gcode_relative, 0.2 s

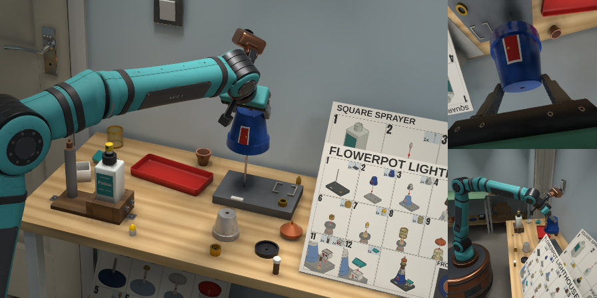R 892 -119 251, 66 19 -73, -27 96 0, 75. Camera -545 -969 1069, 73 47 -49, 56 -82 5

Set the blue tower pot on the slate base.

G91 G1 X-0.3 Y0.0 Z-9.7 A-0.2 B0.2 C0.0 S65.0
